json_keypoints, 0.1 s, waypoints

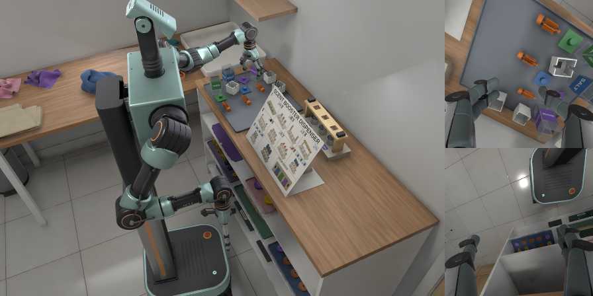R 206 -280 40, 0 -11 -99, 9 99 -11, 126, tips 0 -75 146, 12 74 147, -12 74 147. L 518 535 184, 6 -5 -100, -63 77 -8, 64, tips 0 41 145, 12 -40 147, -12 -40 146. Base. Camera 107 -1091 1315, 10 70 -71, 98 -19 -6
{"right": {"points": [205.9, -266.4, 159.1, 200.0, -352.1, 48.0, 212.7, -207.4, 31.8], "thumb": [0.0, -74.9, 145.6], "index": [11.5, 73.7, 146.7], "middle": [-11.5, 73.7, 146.7]}, "left": {"points": [511.1, 541.1, 303.9, 492.0, 567.8, 181.0, 545.0, 502.5, 187.6], "thumb": [0.0, 41.3, 145.1], "index": [11.5, -40.3, 146.6], "middle": [-11.5, -40.2, 146.3]}, "base": [0.0, 0.0, 0.000]}

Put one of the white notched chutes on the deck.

{"right": {"points": [205.2, -265.6, 159.6, 199.3, -351.4, 48.5, 212.0, -206.8, 32.2], "index": [11.5, 73.6, 146.8], "middle": [-11.5, 73.6, 146.8]}, "left": {"points": [489.7, 565.4, 300.0, 471.8, 591.8, 176.7, 525.1, 526.1, 184.2], "thumb": [0.0, 41.5, 145.1], "index": [11.5, -40.7, 146.6], "middle": [-11.5, -40.5, 146.3]}, "base": [-0.1, 0.0, 0.000]}
